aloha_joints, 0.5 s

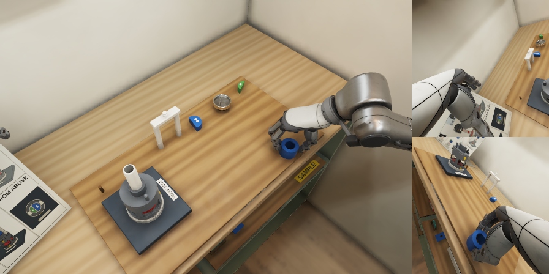R joints 17 60 -19 135 59 -73 15, 519 -275 861, 0 0 -100, 76 64 0, 39, tips 14 23 134, 26 78 135, 7 80 135, -11 44 70. L joints 60 71 -33 114 76 -81 33, 655 308 1092, 0 0 -100, -94 34 0, 104, tips 9 10 133, 25 -112 135, 6 -113 135, -11 -113 131. Torso joints 654. Base. Camera 257 125 1491, 52 -29 -80, -52 -86 -2
[1.045, 1.239, -0.569, 1.982, 1.332, -1.414, 0.572, 1.00, 0.009, 0.010, 0.133, 0.025, -0.112, 0.135, 0.006, -0.113, 0.135, -0.011, -0.113, 0.131, 0.289, 1.046, -0.329, 2.349, 1.031, -1.273, 0.255, 0.38, 0.014, 0.023, 0.134, 0.026, 0.078, 0.135, 0.007, 0.080, 0.135, -0.011, 0.044, 0.070, 0.654, 0.000, 0.000, 0.000]

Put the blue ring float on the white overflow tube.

[1.044, 1.238, -0.569, 1.981, 1.332, -1.413, 0.571, 1.00, 0.009, 0.010, 0.133, 0.025, -0.112, 0.135, 0.006, -0.113, 0.135, -0.011, -0.113, 0.131, 0.399, 1.052, -0.333, 2.388, 1.082, -1.352, 0.344, 0.23, 0.015, 0.043, 0.129, 0.025, 0.068, 0.133, 0.006, 0.067, 0.132, -0.011, 0.044, 0.064, 0.654, 0.000, 0.000, 0.000]
